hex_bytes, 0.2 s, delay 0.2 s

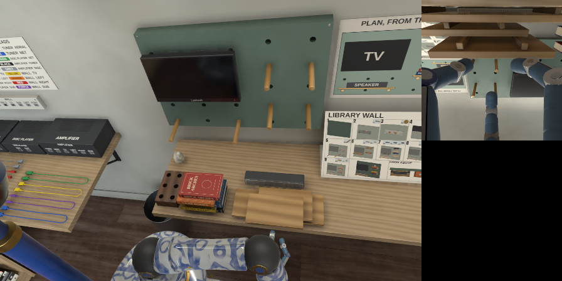R 33 1104 490, 19 -1 98, -85 -49 16, 56, tips 0 -35 146, 31 18 147, -31 18 147. Base. Camera 1186, -13 73 67, 98 18 0

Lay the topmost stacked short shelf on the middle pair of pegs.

8747D693380F8138039BE800800800800800800800800800800800800
